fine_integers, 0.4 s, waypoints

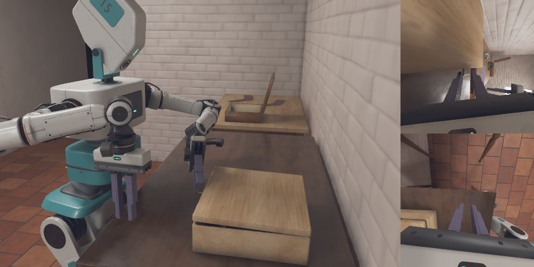R 380 -380 976, 0 0 -100, -100 -9 0, 22. L 458 -97 946, 40 -82 -41, 24 -33 91, 27. Base. Camera 859 -1064 1416, -37 89 -28, 92 38 0
37994,-38002,97646,-23162,21149,-8,2198,45757,-9656,94592,19285,5163,2457,2746,0,0,0

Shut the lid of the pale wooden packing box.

37989,-38005,97644,-23159,21146,-4,2199,45619,-9712,93870,19409,5021,2742,2738,-6,0,0
